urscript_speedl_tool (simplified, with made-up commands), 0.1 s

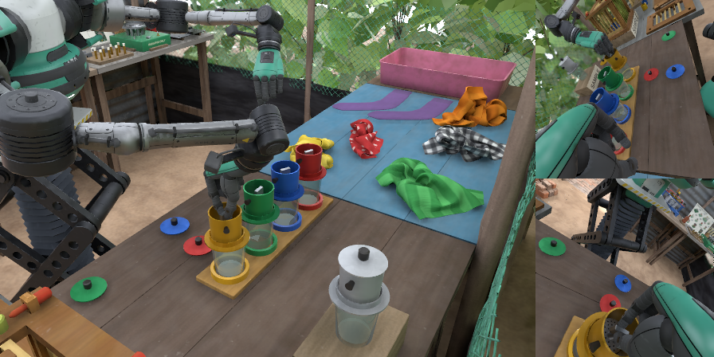R -88 486 708, -1 100 -1, -72 0 70, 0, tips 15 38 124, 16 56 125, 7 44 64, -10 42 57, -22 41 52. L -19 429 1125, 0 100 0, 7 0 100, 5, tips 15 -32 124, 15 -61 125, 6 -44 74, -10 -40 66, -21 -39 60. Base. Camera 649, -1 51 86, 100 1 0

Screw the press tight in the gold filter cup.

right: speedl(in_tool([0.001, 0.001, 0.009, 0.02, 0.00, 1.78]), a=5)
right: rq_move(255)
right: set_thumb([0.000, 0.000, 0.000])
right: set_index([0.000, 0.000, 0.000])
right: set_middle([0.001, 0.011, -0.015])
right: set_ring([-0.001, 0.009, -0.010])
right: set_little([0.000, 0.000, 0.000])
left: speedl(in_tool([0.000, 0.000, 0.000, 0.00, 0.00, 0.00]), a=5)
left: rq_move(241)
left: set_thumb([0.000, 0.000, 0.000])
left: set_index([0.000, 0.000, 0.000])
left: set_middle([0.000, 0.000, 0.000])
left: set_ring([0.000, 0.000, 0.000])
left: set_little([0.000, 0.000, 0.000])
set_base([0.000, 0.000, 0.00])
